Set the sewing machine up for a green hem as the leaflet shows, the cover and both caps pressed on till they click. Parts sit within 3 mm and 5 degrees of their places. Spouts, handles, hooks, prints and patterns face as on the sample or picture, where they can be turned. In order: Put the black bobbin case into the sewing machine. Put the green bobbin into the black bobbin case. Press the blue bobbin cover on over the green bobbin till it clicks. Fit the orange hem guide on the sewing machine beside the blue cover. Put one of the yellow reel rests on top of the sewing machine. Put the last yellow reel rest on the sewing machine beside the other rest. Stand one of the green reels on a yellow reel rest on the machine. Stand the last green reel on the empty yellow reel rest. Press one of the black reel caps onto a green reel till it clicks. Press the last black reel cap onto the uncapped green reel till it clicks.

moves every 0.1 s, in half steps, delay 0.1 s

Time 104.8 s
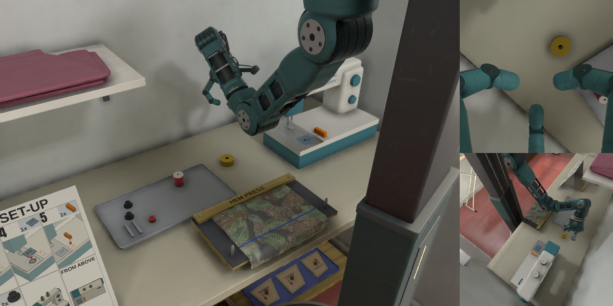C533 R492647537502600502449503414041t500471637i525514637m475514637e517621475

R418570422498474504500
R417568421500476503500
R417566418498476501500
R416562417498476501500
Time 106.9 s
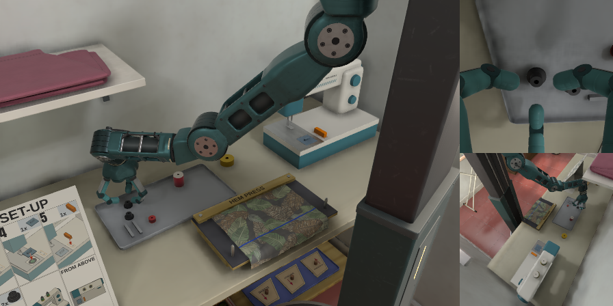C533 R424683473500600501503501400041t500471637i525514637m475514637e488614444

R498524501
R498524501498498501500t500504500i495497500m504497500
R500516500i495497500m504497500
R502510499500500500500t500502500i495497500m504497500
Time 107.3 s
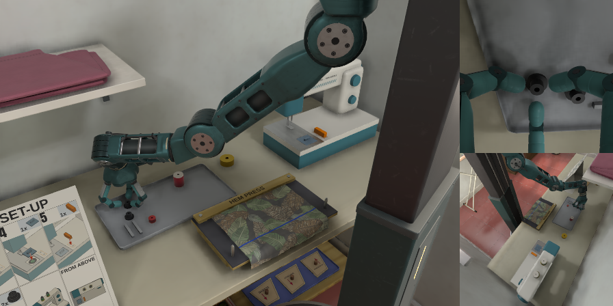C533 R424688473500600499503499400028t500478637i519511637m480511637e487612445

R500504500t500503500i495497500m505497500
Rt500504500i495497500m505497500
Rt500504500i495497500m505497500
Rt500504500i495497500m505497500
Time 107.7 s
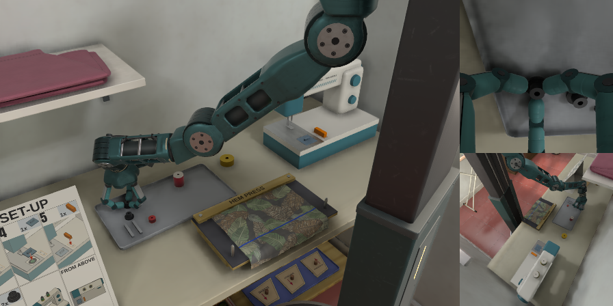C533 R424689473500600500503500400017t500482637i513508637m486508637e486612445

Rt500505500i497499500m505497500
Rt500501499i498499498m502499498
Rt500503497i494496495m506497495
Rt500506494i490494491m510495491
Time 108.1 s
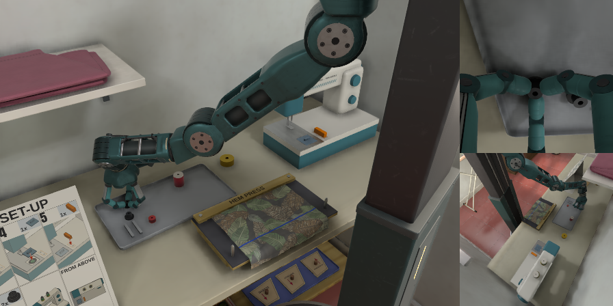C533 R424689473500600500503500400013t500484637i512507637m488507637e486612445

R500498500i491495493m509495493
R500488500t500505496
R504476502i491495494
R519470513
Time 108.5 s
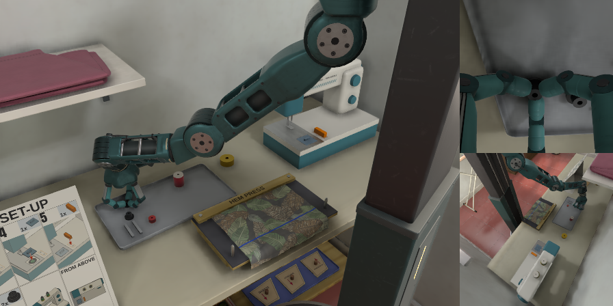C533 R424687473500600500503500400011t500485635i511506636m488507636e488613444

R537468529500502500500
R558470548500506500500t500506497
R575472563500508500500i490494493m510494493
R586472569500508500500
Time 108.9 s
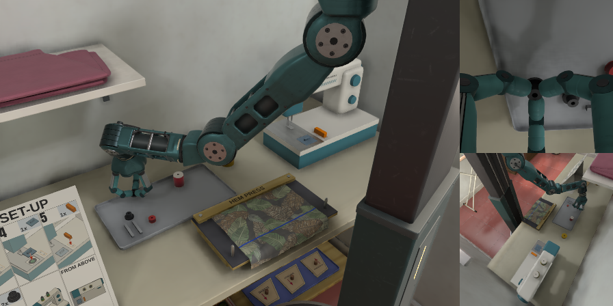C533 R433681480500600500500500400011t500485636i511506636m488507636e499622447

R587472571500508500500t500506496
R586470569500508500500
R586468569500508500500
R584462571502510499500
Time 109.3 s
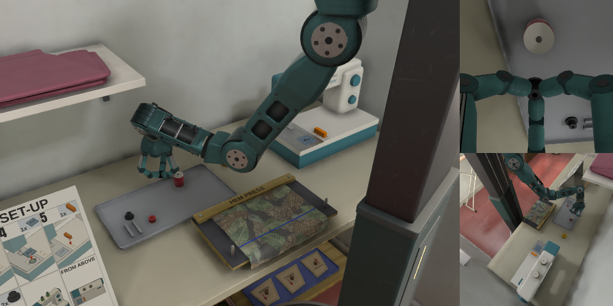C533 R452675495499600499495499400011t500485636i511506636m488507636e512629451

R580458569502510499500
R579454567502510499500
R577450566502510499500
R577444566502512499500
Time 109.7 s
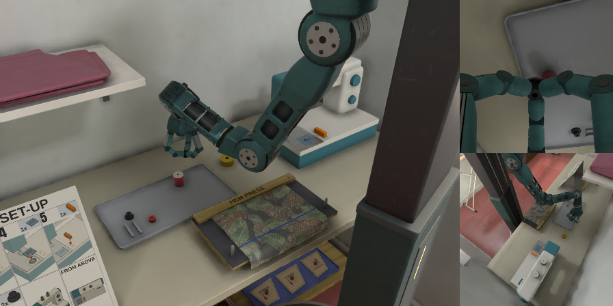C533 R469665510499600500487500401011t500485636i511506636m488507636e518630456

R575442565502512499500
R572438565502512499500
R571436564502512499500
R572434562500512497500
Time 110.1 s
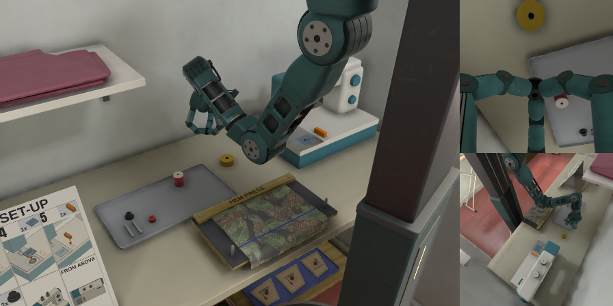C533 R485653523499600501479501402011t500485636i511506636m488507636e520628465

R571434561500512497500
R571434561500514497500
R574436561500514497500
R575436560502514499500
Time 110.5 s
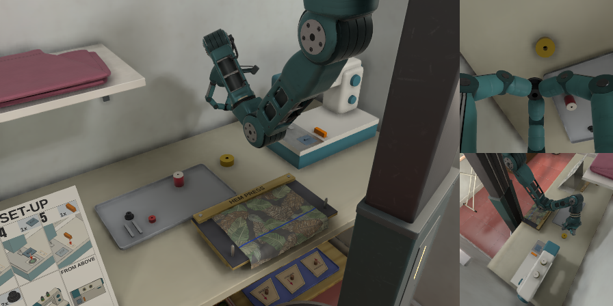C533 R500639536501600501469501405011t500485636i511506636m488507636e522622477

R577438559500512500500
R581440558500512500500
R584444555499512498500
R586446551499514498500
